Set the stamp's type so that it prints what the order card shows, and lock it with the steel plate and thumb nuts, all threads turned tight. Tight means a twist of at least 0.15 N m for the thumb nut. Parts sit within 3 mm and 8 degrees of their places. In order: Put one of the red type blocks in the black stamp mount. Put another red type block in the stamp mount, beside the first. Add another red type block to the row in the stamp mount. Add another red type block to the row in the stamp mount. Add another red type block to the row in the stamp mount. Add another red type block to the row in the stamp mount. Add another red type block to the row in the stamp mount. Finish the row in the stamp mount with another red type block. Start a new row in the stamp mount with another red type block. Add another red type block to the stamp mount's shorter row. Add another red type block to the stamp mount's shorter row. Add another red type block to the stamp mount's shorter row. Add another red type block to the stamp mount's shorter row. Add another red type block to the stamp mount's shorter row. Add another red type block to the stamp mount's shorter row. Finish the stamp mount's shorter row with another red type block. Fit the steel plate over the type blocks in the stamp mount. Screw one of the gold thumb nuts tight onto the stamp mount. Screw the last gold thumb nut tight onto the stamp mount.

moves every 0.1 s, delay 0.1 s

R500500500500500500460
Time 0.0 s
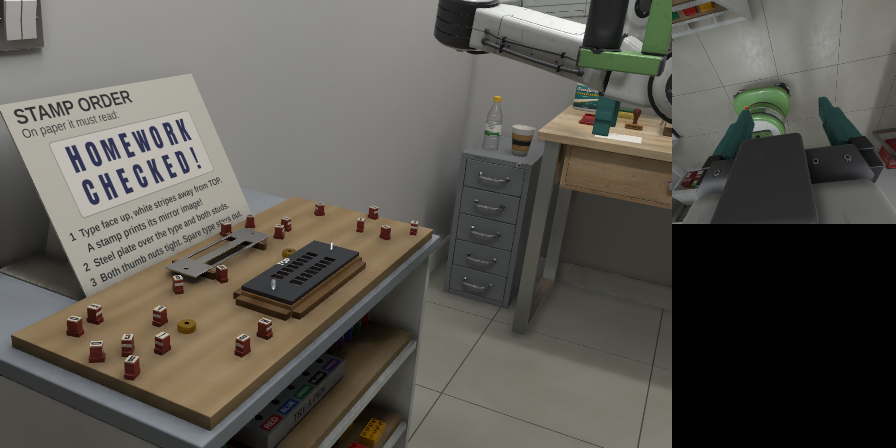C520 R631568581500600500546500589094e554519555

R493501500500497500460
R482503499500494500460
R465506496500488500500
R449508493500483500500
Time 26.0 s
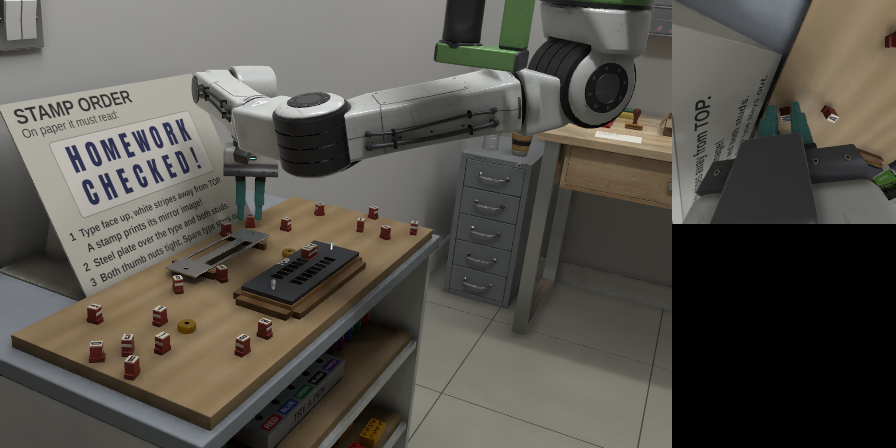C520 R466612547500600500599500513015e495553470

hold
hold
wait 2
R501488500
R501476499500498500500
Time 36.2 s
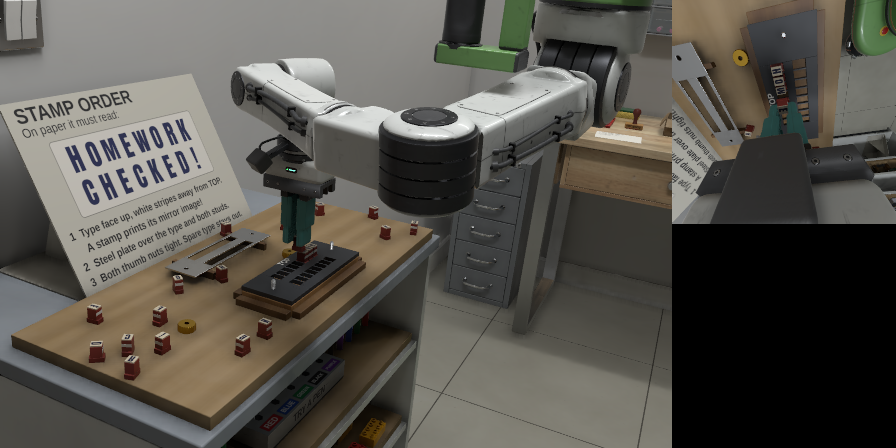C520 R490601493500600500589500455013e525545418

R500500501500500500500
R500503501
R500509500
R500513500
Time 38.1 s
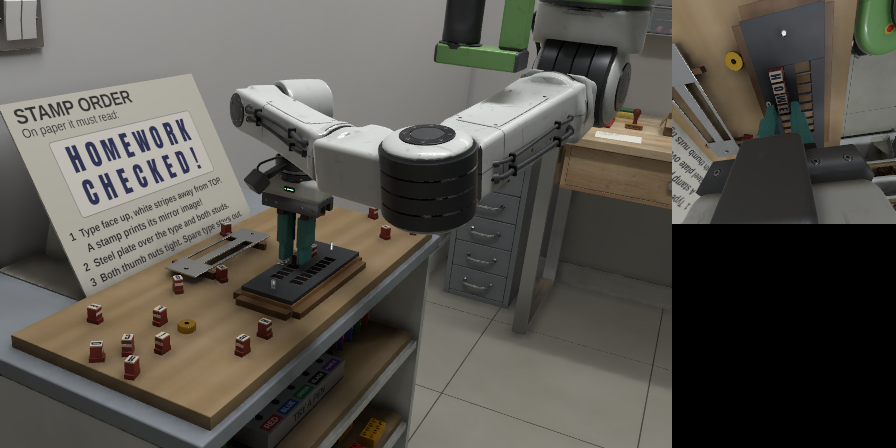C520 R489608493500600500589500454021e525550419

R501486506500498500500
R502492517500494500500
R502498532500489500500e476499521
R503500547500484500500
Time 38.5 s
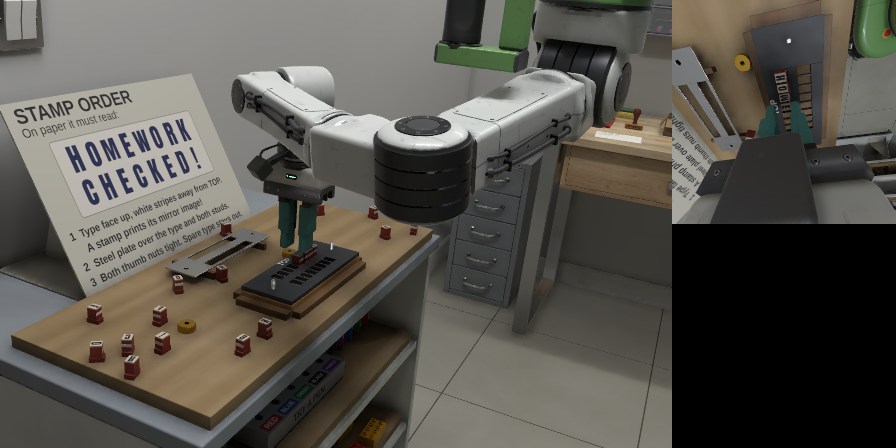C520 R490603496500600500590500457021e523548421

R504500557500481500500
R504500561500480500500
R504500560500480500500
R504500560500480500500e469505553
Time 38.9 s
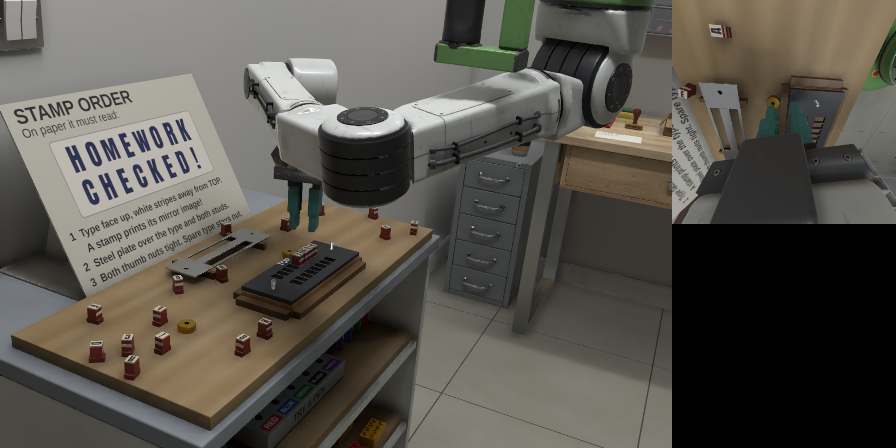C520 R492603522500600500599500486021e504551444

R504500560500480500500e473503554
R504499560500480500500e477503556
R504499560501480500500e481501559
R504500560501480501500
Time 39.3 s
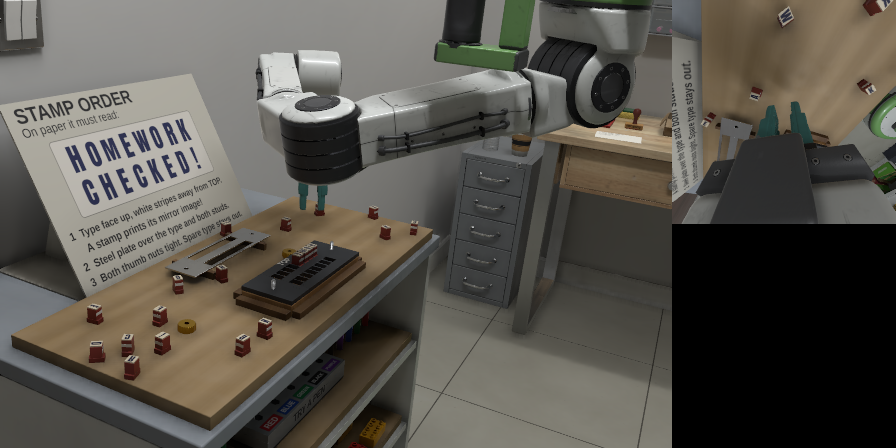C520 R494603548501600499599499515021e495552469

R504502552500482501500
R503505539500486500500
R502506524501492500500
hold
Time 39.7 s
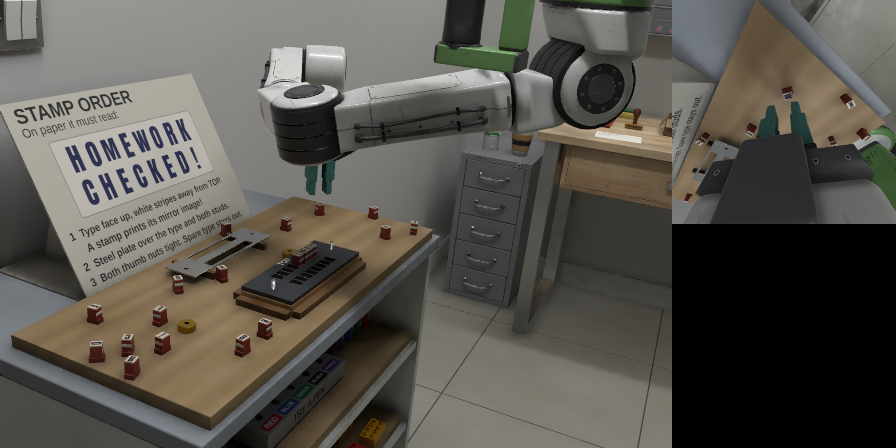C520 R496605566500600499593500537021e493553484

hold
hold
R500500500500500500500
R500501500
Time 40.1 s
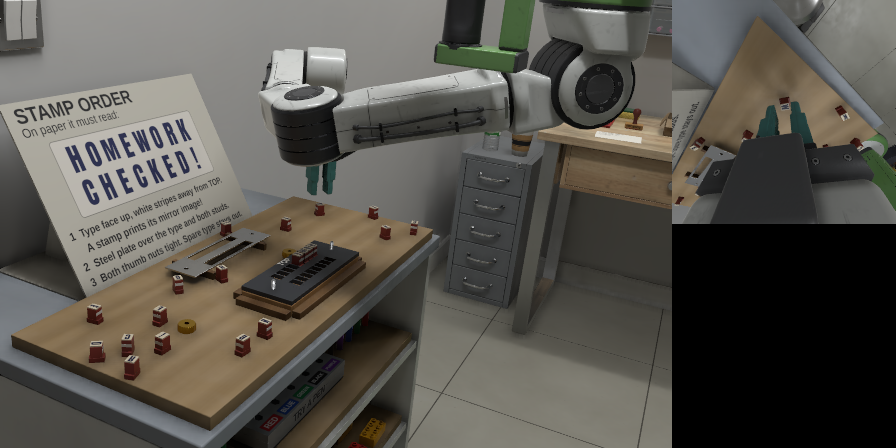C520 R496605569500600500592500539021e493554487

R500508501500499500500
R499515503
R500516502
R500513501
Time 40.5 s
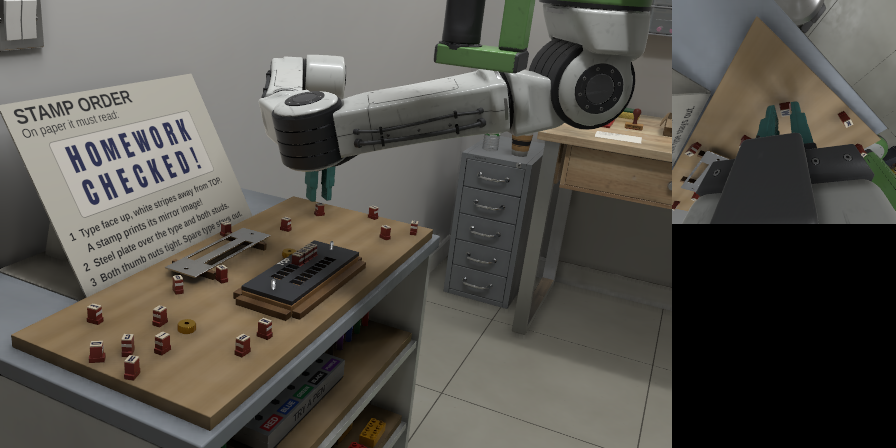C520 R496611570500600500592500540021e494557487

R500507500
hold
hold
R500500500500500500479
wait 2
R501499500
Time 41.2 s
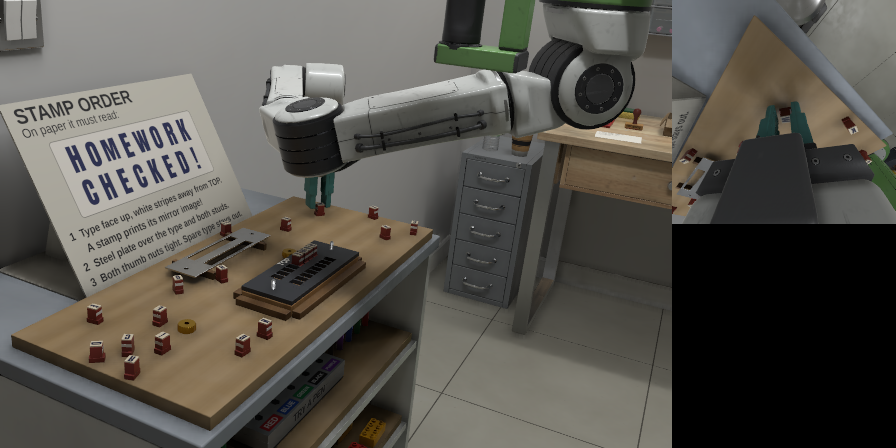C520 R496613570500600500592500540021e494558487

hold
hold
hold
hold
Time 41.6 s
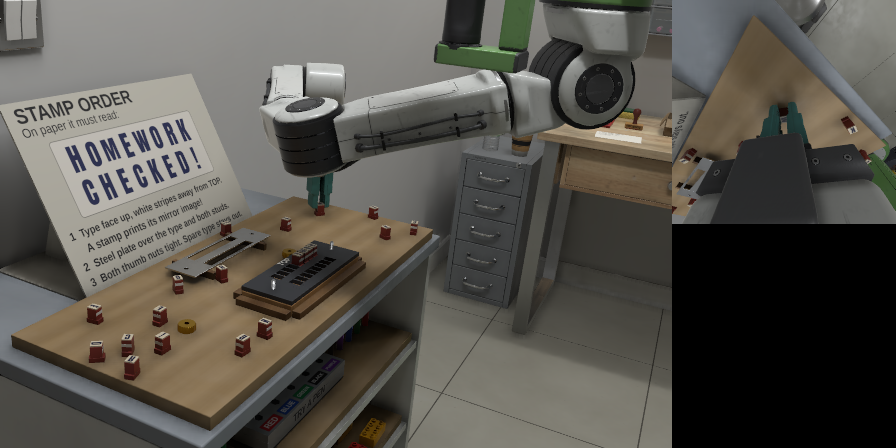C520 R496612570500600500592500540013e494558487

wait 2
R500488500e498491500
R500477498500498500500e496484499
R499472488500490500500e497485490
R498475475500480500500
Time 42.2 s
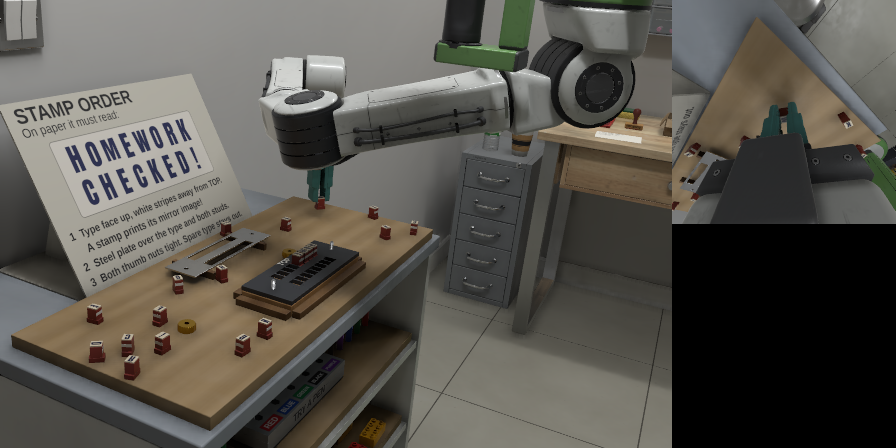C520 R496606569500600500591500543013e493553485

R496481457500466500500
R496490444500455500500e509493446
R495496437499450499500e514492439
R495498436499449499500e520499440
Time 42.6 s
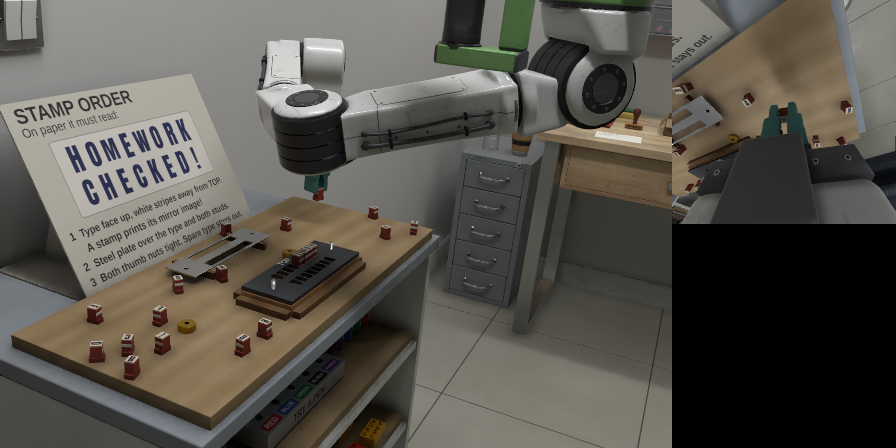C520 R494600549499600500556500583013e496551464

R495500437500448499500e525497440
R496500437500448500500e529491440
R496500437499448500500e533495444
R495500437500449499500e538504450
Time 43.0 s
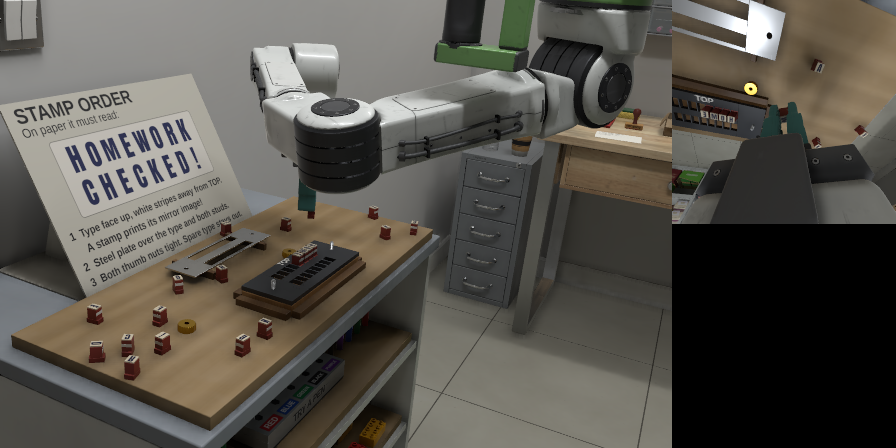C520 R492599526500600500492500600013e504550444

R495500437500449499500e542507453
R495500439500451500500e542507460
R497502451499460500500e534505471
R498504466499472500500e524504481
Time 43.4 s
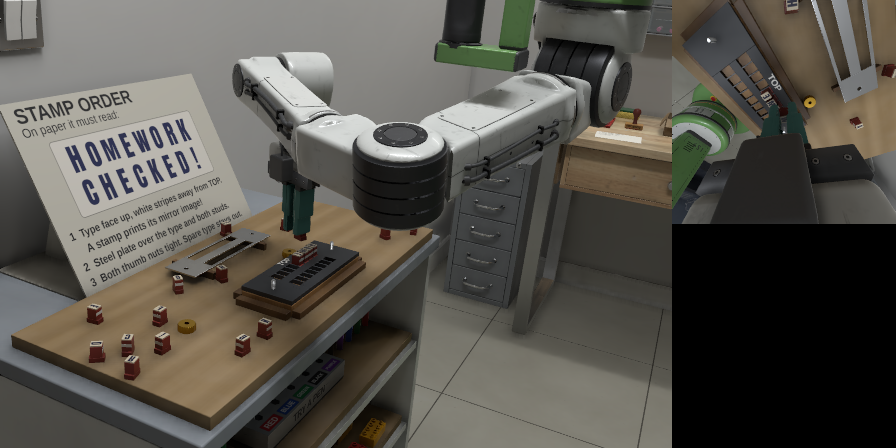C520 R488600496500600501421500562013e524553421

R499503483499486500500
hold
R500500500500500500500
hold
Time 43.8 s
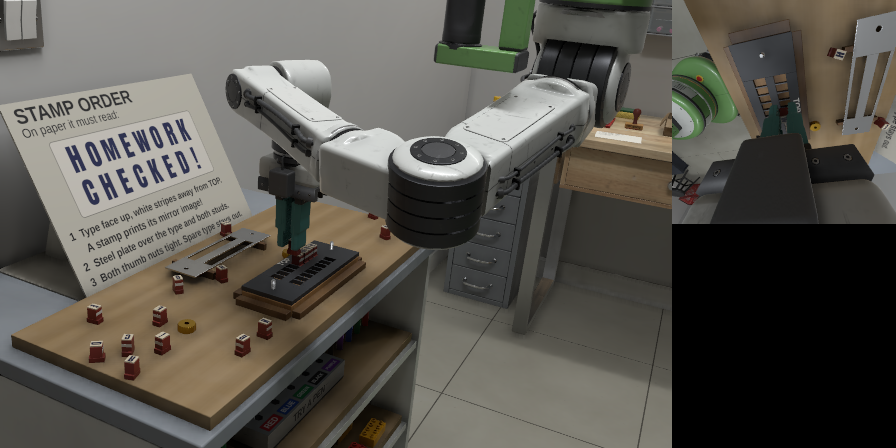C520 R488601490500600500411500546013e527553418

hold
R500505501500500500500
R500511500
R500513500
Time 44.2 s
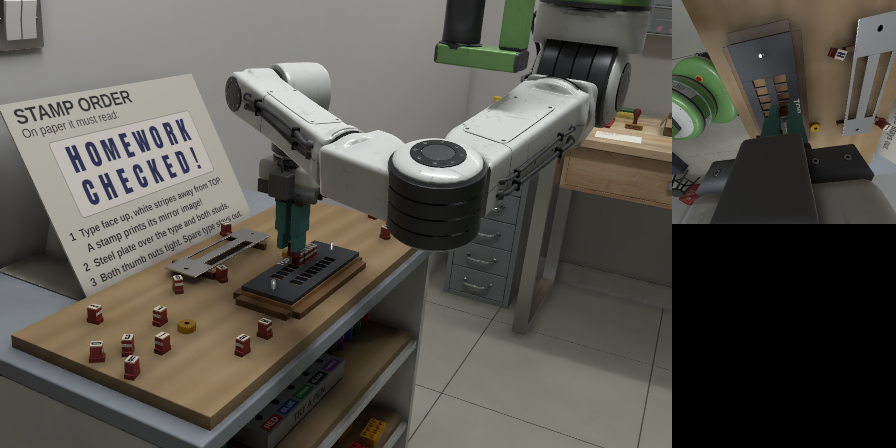C520 R488603490500600500411500546013e528555418

R500512500
R500510500
R500507500
R500504500
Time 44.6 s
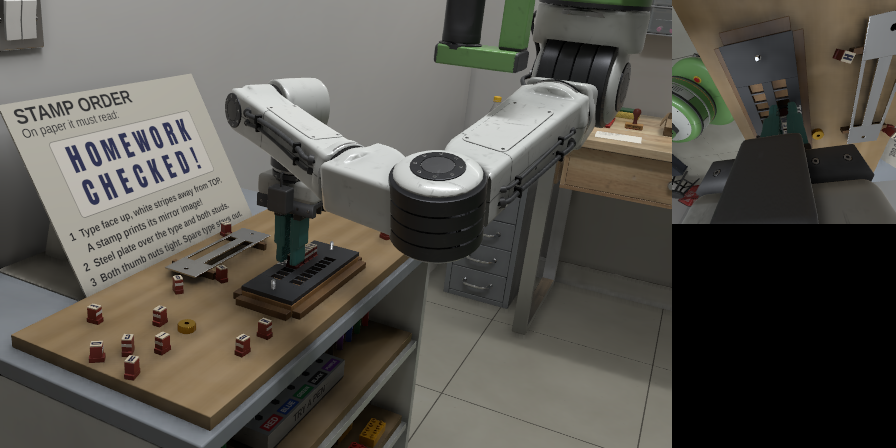C520 R488607490500600500411500546013e528557419

hold
hold
R500500500500500500510
R500500500500500500508
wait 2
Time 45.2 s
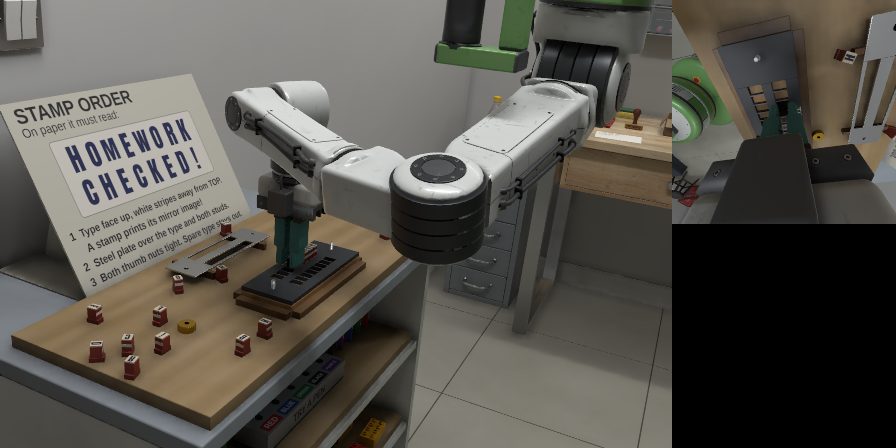C520 R488608490500600500411500546013e529557419

hold
hold
R500498500
R500491500
R499484500
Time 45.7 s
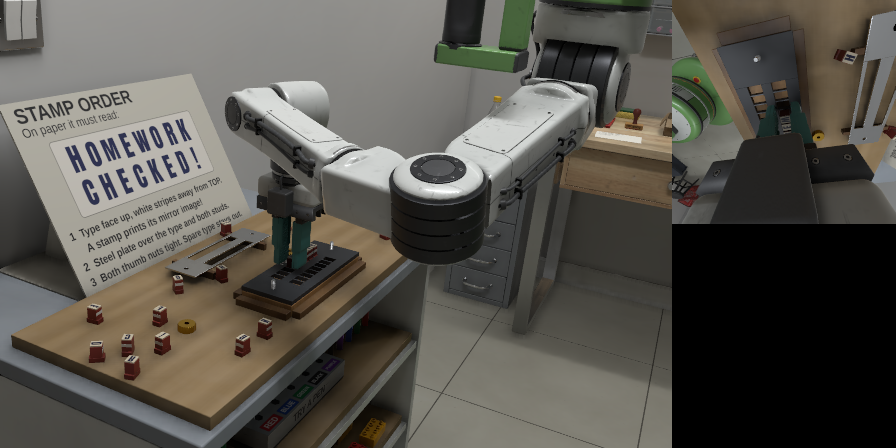C520 R488608490500600500411500546021e529557419

R491487497500504500500
R481495493500508500500
R468500488500514500500e492489503
R457500485500518500500
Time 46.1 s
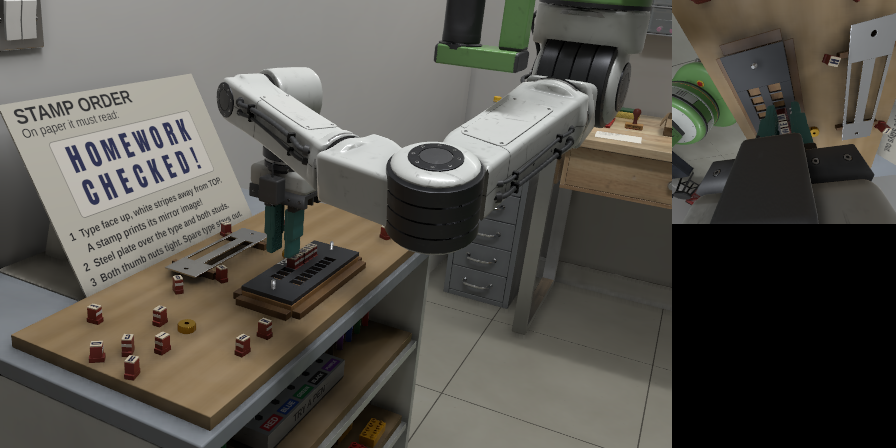C520 R482604488500600500415500553021e526553419

R451500483500521500500
R451500483500521501500
R451499483500521501500
R452500483500520501500
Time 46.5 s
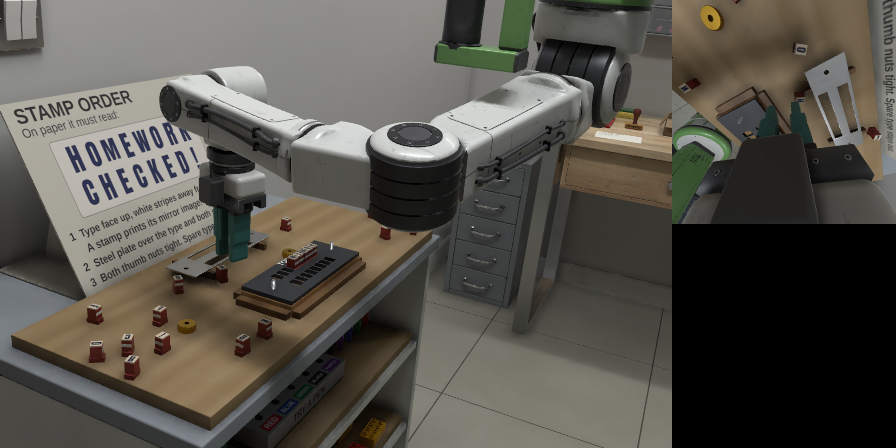C520 R462604481500600500435500576021e519549424

R462504487500517501500e485492513
R474506491500512501500
R486504495
R495502498
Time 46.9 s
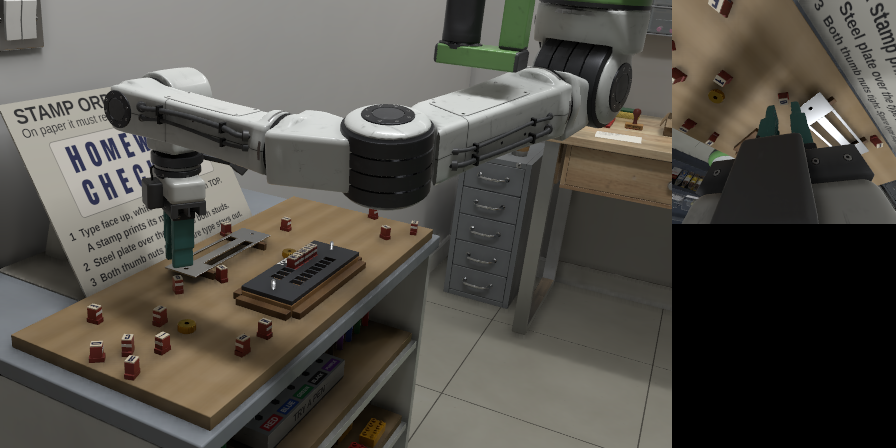C520 R447605477501600500453500588021e514547429

hold
hold
R501508500500501500500
R501516499
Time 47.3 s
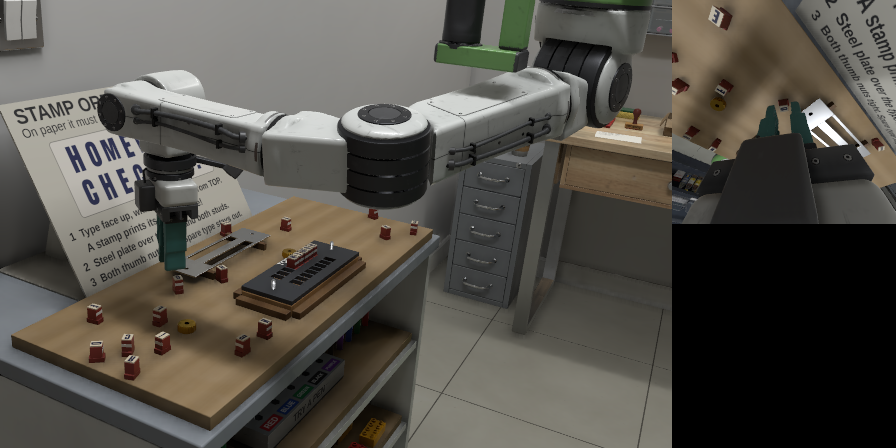C520 R446606477500600500453500588021e514547429

R501517499500501500500
R500513499
R500507500
R500502500
